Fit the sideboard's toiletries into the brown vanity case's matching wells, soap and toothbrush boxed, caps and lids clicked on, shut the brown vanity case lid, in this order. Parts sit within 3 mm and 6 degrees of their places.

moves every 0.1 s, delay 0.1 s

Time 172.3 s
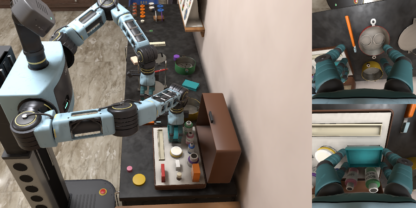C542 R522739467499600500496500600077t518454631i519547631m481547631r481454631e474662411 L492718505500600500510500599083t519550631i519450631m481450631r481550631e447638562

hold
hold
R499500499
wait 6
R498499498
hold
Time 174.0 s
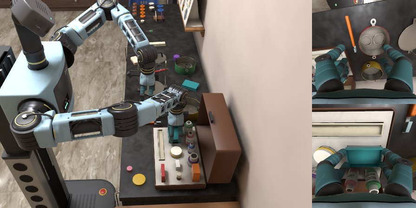C542 R522740467500600500496500600077t518454631i519547631m481547631r481454631e474662411 L492718505500600500510500599083t519550631i519450631m481450631r481550631e447638562

R499505499
R498505499
hold
R499502499501500500500
hold
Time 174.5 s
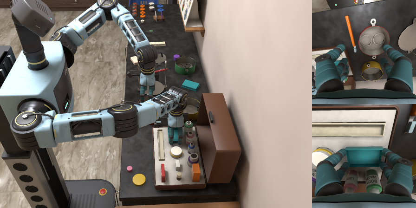C542 R522742467500600500496500600077t518454631i519547631m481547631r481454631e474664411 L492718505500600500510500599083t519550631i519450631m481450631r481550631e447638562

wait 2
Rt500505500i500492500m500492500r500509500
Rt500500501i500501500m500499500r500499500
Rt500498500i500502500m500502500r500498500
Rt500496500i500504500m500504500r500496500
R498499499500500500500t500494500i500505500m500506500r500495500
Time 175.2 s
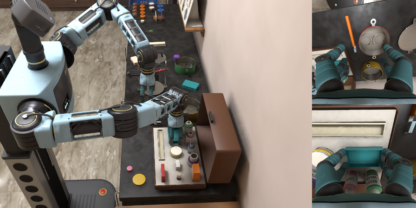C542 R522742467499600500496500600080t518452631i519549631m481548631r481452631e474664411 L492718505500600500510500599083t519550631i519450631m481450631r481550631e447638562

Rt500495500r500495500
Ri500502500m500502500r500497500
R499499499
R499497499m500501500
R497494499
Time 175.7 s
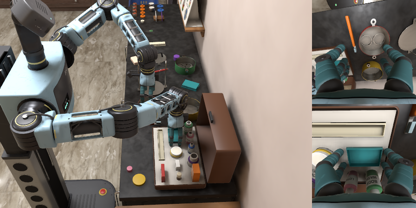C542 R522742467499600500496500600089t518447631i519552631m481552631r481447631e474664411 L492718505500600500510500599083t519550631i519450631m481450631r481550631e447638562

R491487498e502487493
R481479498500500499500
R468473497500500498500
R456470497500500496500
R447470497500500496500e498463473
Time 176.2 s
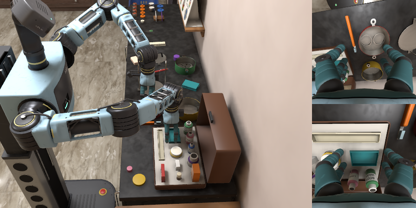C542 R515735467502600500496500600090t518447631i519552631m481553631r481447631e475657406 L492718505500600500510500599083t519550631i519450631m481450631r481550631e447638562

R442471497500500495500e495462477
R440473498500500495500e493464483
R440474498500500495500e491466487
R441476498500500496500
R443478498500500496500
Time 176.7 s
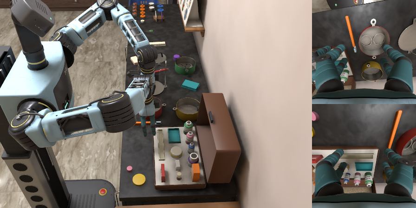C542 R492724466510599501496500600090t518446631i519552631m481553631r481447631e473641396 L492718505500600500510500599083t519550631i519450631m481450631r481550631e447638562

R451482498
R464487498
R478492498500500500500
R489496499
hold
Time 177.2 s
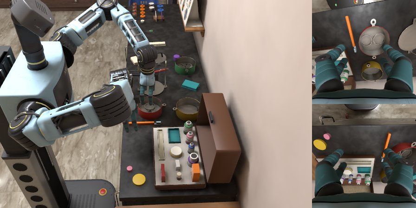C542 R475717465514599501496500600090t518446631i519552631m481553631r481447631e470633395 L492718505500600500510500599083t519550631i519450631m481450631r481550631e447638562

hold
hold
B500501500
B500509500
B501522501
B502537501
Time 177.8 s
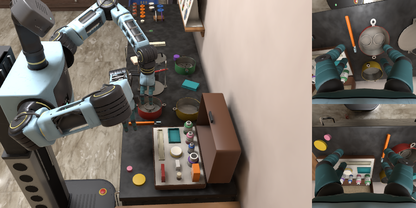C542 R475717466514599501496500600090t518446631i519552631m481553631r481447631e470633396 L492718505500600500510500599083t519550631i519450631m481450631r481550631e447638563

B503546501
B503548501
B503542501
B502529501
B501513500
